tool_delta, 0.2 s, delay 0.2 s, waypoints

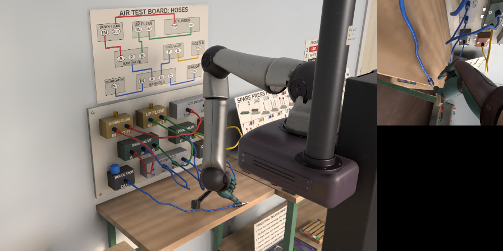R 162 714 1180, 66 72 23, -35 1 94, 10, tips 15 29 124, 15 65 126, 7 43 74, -10 40 66, -22 39 60. Base. Camera 1604, 0 35 94, 100 0 0

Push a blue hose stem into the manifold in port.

R495504508500500500501t500500500i500501500m500500500r500500500l500500500 B500500500
